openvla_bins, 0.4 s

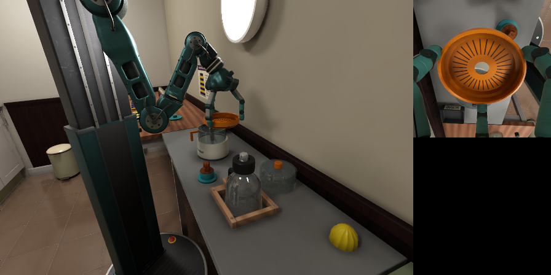R 51 -72 693, 6 93 37, -99 2 11, 118, tips 0 -69 154, 58 34 153, -57 33 153. Base. Camera 413, -6 -92 -38

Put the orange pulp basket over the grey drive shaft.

109 107 195 126 98 115 178 128 128 128 129 128 128 128 128 128 128 128 128
